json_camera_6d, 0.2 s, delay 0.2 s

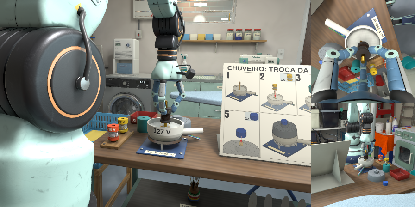R 31 16 666, -2 98 21, -97 3 -24, 28, tips 0 -23 145, 20 11 145, -18 11 146. Base. Camera 1079, 2 -98 -21
{"arm": {"position": [0.031, 0.016, 0.666], "rotation": [0.239, 0.212, -0.948, -0.971, 0.034, -0.237], "gripper": 0.028, "thumb": [0.000, -0.023, 0.145], "index": [0.020, 0.011, 0.145], "middle": [-0.018, 0.011, 0.146]}, "base": [0.000, 0.000, 0.000]}

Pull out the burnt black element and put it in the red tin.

{"arm": {"position": [0.033, -0.054, 0.651], "rotation": [0.240, 0.211, -0.948, -0.971, 0.033, -0.238], "gripper": 0.013, "thumb": [0.000, 0.004, 0.130], "index": [-0.014, -0.007, 0.121], "middle": [0.015, -0.010, 0.121]}, "base": [0.000, 0.000, 0.000]}
